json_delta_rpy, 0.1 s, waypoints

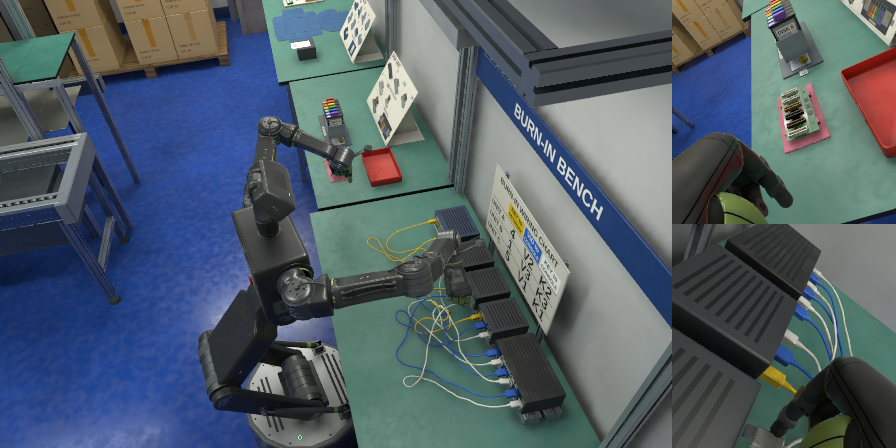R 555 -256 80, 4 -3 -100, -22 -98 2, 4, tips 17 32 125, 17 58 126, 7 45 62, -10 43 56, -22 41 51. L 427 406 170, 17 0 -99, 1 -100 0, 9, tips 15 -30 124, 15 -64 125, 6 -43 74, -10 -41 66, -21 -39 60. Base. Camera -103 -1103 1498, 21 68 -70, 93 -37 -8

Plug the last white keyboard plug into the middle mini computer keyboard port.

{"right": {"position": {"x": 2.3, "y": 0.5, "z": 0.1}, "rotation": {"roll": -0.2, "pitch": -0.8, "yaw": -0.5}, "grip": 0.00, "thumb": {"thumb_x": 2.6, "thumb_y": 17.8, "thumb_z": -5.3}, "index": {"index_x": 1.7, "index_y": -16.7, "index_z": -6.3}, "middle": {"middle_x": 0.0, "middle_y": 0.2, "middle_z": 0.8}, "ring": {"ring_x": -0.2, "ring_y": 0.4, "ring_z": -0.3}, "little": {"little_x": 0.5, "little_y": 0.0, "little_z": 0.1}}, "left": {"position": {"x": -0.1, "y": -0.3, "z": 0.1}, "grip": 0.10, "thumb": {"thumb_x": -0.2, "thumb_y": 0.2, "thumb_z": 0.1}, "index": {"index_x": -0.3, "index_y": 0.2, "index_z": 0.0}, "middle": {"middle_x": -0.1, "middle_y": 0.0, "middle_z": 0.2}, "little": {"little_x": 0.4, "little_y": 0.0, "little_z": 0.1}}, "base": {"forward": -0.1, "left": 0.0, "turn_left": 0.0}}
